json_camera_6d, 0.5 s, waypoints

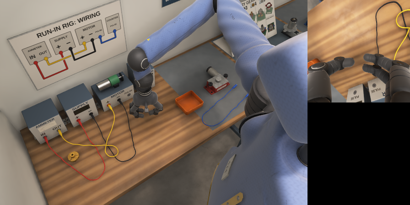R -36 56 1256, 1 58 82, -100 4 -1, 21, tips 0 -23 159, 15 21 160, -15 21 160. Base. Camera 1142, -3 -62 -79
{"arm": {"position": [-0.036, 0.056, 1.256], "rotation": [0.035, 0.815, -0.578, -0.999, 0.037, -0.009], "gripper": 0.021, "thumb": [0.000, -0.023, 0.159], "index": [0.015, 0.021, 0.160], "middle": [-0.015, 0.021, 0.160]}, "base": [0.000, 0.000, 0.000]}

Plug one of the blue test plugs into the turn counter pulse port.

{"arm": {"position": [0.138, 0.007, 1.289], "rotation": [-0.202, 0.800, -0.564, -0.979, -0.148, 0.141], "gripper": 0.021, "thumb": [0.000, -0.022, 0.158], "index": [0.015, 0.020, 0.160], "middle": [-0.015, 0.021, 0.160]}, "base": [0.000, 0.000, 0.000]}
